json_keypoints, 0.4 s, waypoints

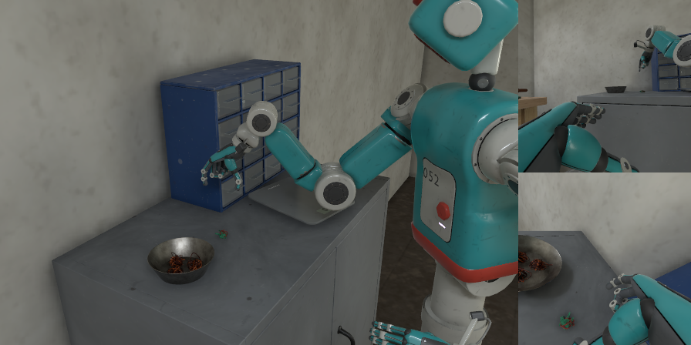R 414 -235 122, 11 18 -98, 83 -56 -1, 43, tips 10 -6 79, 10 66 79, 4 29 49, -7 27 44, -14 26 40. L 183 87 -26, 19 -89 -43, -90 2 -44, 63, tips 10 8 81, 14 -69 82, 3 -70 83, -8 -70 80, -19 -69 68. Camera 513 593 489, -20 -90 -38, -98 22 -2
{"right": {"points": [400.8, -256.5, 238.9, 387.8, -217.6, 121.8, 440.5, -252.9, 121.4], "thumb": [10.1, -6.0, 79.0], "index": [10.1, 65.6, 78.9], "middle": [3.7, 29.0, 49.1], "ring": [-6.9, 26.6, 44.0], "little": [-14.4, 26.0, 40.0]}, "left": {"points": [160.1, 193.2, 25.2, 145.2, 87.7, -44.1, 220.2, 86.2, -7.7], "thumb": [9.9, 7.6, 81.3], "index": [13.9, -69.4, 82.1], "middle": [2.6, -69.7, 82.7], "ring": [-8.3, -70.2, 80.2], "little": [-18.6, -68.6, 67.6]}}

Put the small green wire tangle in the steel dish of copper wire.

{"right": {"points": [402.6, -247.0, 211.7, 402.9, -214.9, 93.7, 435.3, -248.6, 93.8], "thumb": [10.1, 5.6, 72.2], "index": [10.2, 54.5, 72.5], "middle": [3.7, 29.0, 49.0], "ring": [-6.9, 26.8, 43.2], "little": [-14.3, 26.2, 39.4]}, "left": {"points": [160.3, 193.5, 25.0, 145.4, 88.0, -44.3, 220.4, 86.5, -7.9]}}
